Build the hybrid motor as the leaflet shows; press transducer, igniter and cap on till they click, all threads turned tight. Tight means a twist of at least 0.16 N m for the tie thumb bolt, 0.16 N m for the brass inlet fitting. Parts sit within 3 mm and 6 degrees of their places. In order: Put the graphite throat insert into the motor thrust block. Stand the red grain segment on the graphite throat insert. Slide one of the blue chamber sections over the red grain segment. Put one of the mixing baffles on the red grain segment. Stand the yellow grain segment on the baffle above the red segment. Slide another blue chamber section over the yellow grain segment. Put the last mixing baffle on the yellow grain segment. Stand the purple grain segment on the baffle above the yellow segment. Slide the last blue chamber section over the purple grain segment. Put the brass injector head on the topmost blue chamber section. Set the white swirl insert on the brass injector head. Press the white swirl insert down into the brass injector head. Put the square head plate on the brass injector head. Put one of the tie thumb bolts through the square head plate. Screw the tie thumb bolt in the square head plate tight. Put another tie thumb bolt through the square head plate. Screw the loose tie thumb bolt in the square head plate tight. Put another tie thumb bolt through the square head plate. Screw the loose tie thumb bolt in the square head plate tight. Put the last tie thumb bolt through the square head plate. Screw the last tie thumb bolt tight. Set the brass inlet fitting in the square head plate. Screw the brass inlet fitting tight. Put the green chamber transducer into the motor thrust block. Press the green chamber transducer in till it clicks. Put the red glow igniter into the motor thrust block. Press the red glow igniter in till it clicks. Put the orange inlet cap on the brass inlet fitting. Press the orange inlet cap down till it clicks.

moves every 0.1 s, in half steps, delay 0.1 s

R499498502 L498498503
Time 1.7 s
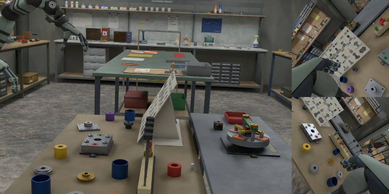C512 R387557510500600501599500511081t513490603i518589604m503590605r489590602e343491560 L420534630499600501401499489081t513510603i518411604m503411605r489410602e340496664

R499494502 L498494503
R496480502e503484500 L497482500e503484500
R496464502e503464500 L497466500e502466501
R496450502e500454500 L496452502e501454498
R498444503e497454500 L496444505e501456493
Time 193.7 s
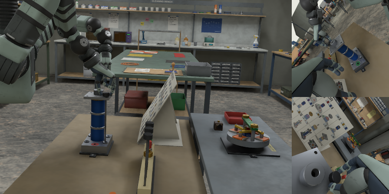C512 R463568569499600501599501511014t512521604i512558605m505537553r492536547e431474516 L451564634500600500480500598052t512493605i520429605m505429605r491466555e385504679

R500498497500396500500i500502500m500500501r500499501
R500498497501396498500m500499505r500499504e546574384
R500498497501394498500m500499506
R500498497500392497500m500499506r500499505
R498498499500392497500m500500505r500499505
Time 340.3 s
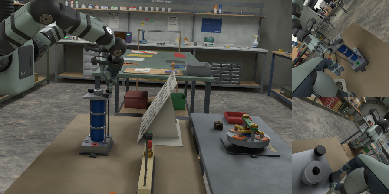C512 R464569588500600500478500597010t511523604i513555605m506536554r492534549e418495520 L451565634499600501480499598052t512493605i520429605m505429605r491466555e400503706

R494498498500606500500
R493500499502606501500
R493500499501604498500t505519494r499501499
R494498501500604500500
R494500501500606500500e496464599
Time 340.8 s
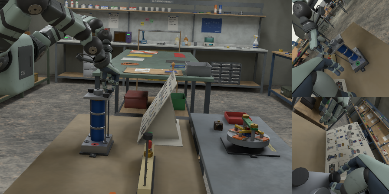C512 R464569587500600501574499567010t511523604i512555605m506537553r492535547e411487519 L451565634499600501480499598052t512493605i520429605m505429605r491466555e400503706

R493500502500606500500
R495500503498606499500
R495500503498606499500
R496500502500606500500
R496500502500600500500
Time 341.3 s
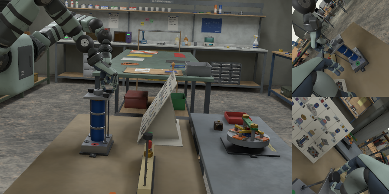C512 R464569587500600500597500478010t512523604i512555605m506537553r491536547e409481548 L451565634500600501480499598052t512493605i520429605m505429605r491466555e400503706

R496500502500564500500t505518494i503482493
R498500503501524498500
R496498502500504500500
R496498502500500500500
hold
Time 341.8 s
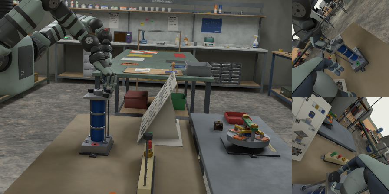C512 R463569587500600501576500435010t512524604i512555605m506537553r491536547e410484562 L451565634500600501480499598052t512493605i520429605m505429605r491466555e400503706

Rt503514496i502485496
R499498502500496500500t501505499i501495499
R497498500500486500500t500499500i500500499
R498500499500452500500i500500499e502488453
R498500499500414500500t500499500i500500499
